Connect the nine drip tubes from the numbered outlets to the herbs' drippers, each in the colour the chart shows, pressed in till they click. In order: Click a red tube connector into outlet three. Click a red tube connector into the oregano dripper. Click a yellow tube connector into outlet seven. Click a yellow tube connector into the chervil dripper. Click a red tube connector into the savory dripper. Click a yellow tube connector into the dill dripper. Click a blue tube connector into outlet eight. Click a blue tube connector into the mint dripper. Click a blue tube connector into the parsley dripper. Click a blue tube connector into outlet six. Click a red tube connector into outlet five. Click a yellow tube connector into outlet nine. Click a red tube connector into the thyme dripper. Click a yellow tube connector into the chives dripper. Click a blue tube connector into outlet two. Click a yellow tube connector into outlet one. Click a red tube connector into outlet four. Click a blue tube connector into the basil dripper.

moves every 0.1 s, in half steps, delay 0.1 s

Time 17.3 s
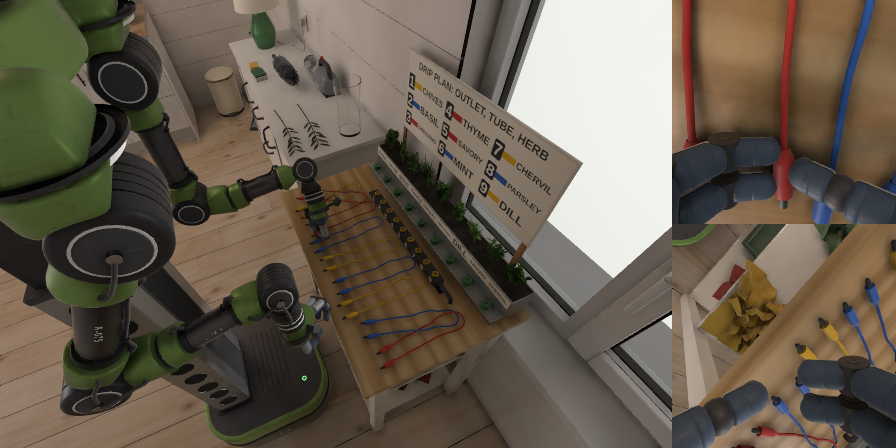C550 R478692329533587537520455587018t500482629i512517631m488517631e387646285 L470713416494600497544500410005t500511627i512489630m488489630e384661407

L499506498
hold
L501502497
L501496497
L499488498
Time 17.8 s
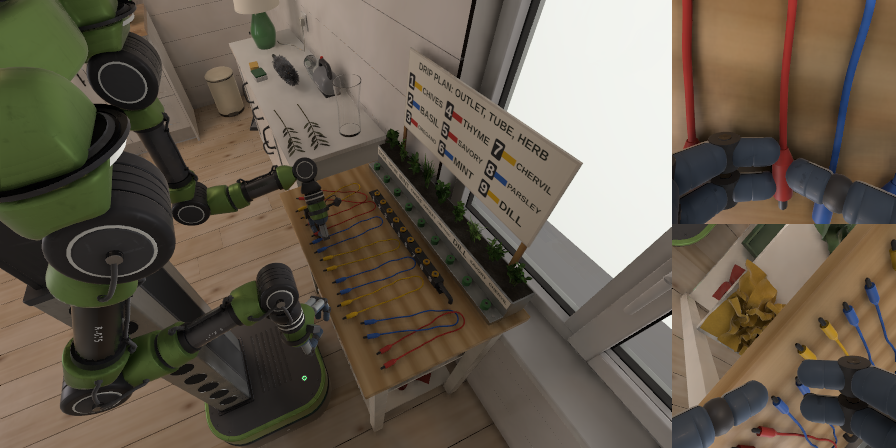C550 R478692329533587537520455587018t500482629i512517631m488517631e387646285 L470713416494600497544500410004t500510626i512489629m488489630e384661407

L499476498
L501470497
L501464497
L502464499
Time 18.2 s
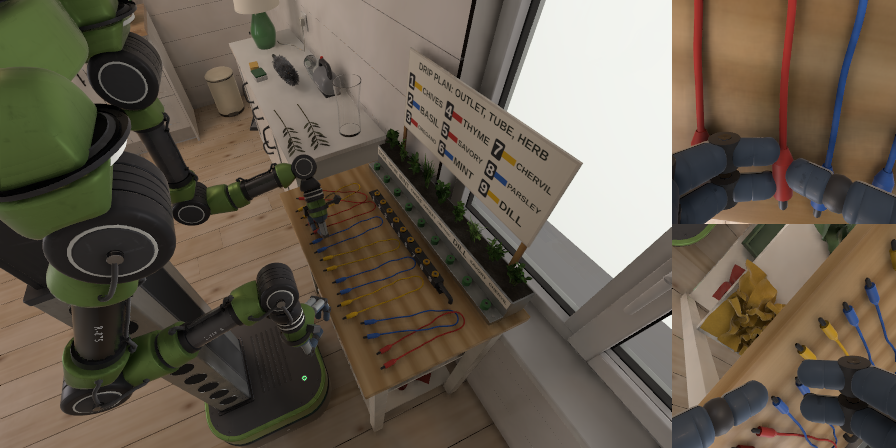C550 R478692329533587537520455587018t500482629i512517631m488517631e387646285 L470710416494600497544500410004t500510626i512489630m488489630e384661407

L501472497
hold
hold
hold
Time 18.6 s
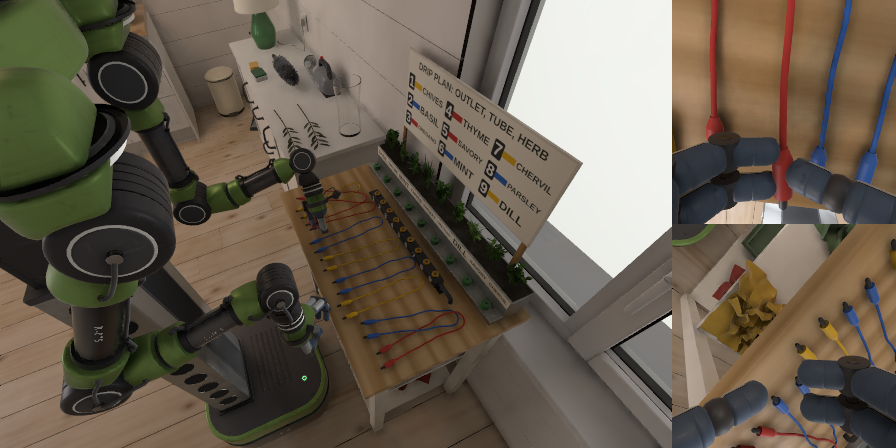C550 R478692329533587537520455587018t500482629i512517631m488517631e387646285 L470705416494600497544500410004t500510626i512489630m488489630e385661407

hold
L499472498502502492500
L501440497508506480500
L506404499514510466500
